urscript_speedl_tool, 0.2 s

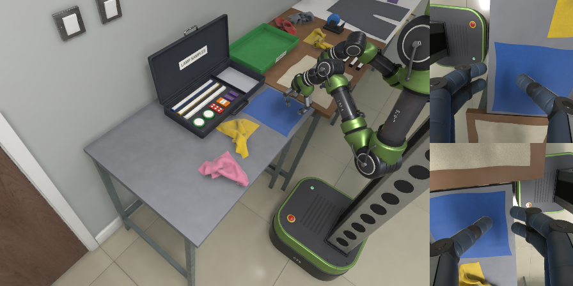R 524 799 1040, -1 100 -1, 77 0 -64, 23, tips 0 -20 145, 12 19 146, -12 20 146. L 379 799 867, 0 100 -1, -77 0 63, 37, tips 0 28 146, 12 -26 147, -12 -26 147. Base. Camera 1761, 4 77 63, 100 -5 0

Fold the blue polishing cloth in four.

speedl(in_tool([-0.009, 0.000, -0.001, 0.00, 0.00, 0.00]), a=5) # right
rq_move(210) # right
set_thumb([0.000, 0.000, 0.000]) # right
set_index([0.000, 0.000, 0.000]) # right
set_middle([0.000, 0.000, 0.000]) # right
speedl(in_tool([0.009, -0.001, 0.001, 0.00, 0.00, 0.00]), a=5) # left
rq_move(180) # left
set_thumb([0.000, 0.000, 0.000]) # left
set_index([0.000, 0.000, 0.000]) # left
set_middle([0.000, 0.000, 0.000]) # left
set_base([0.000, -0.002, 0.00])
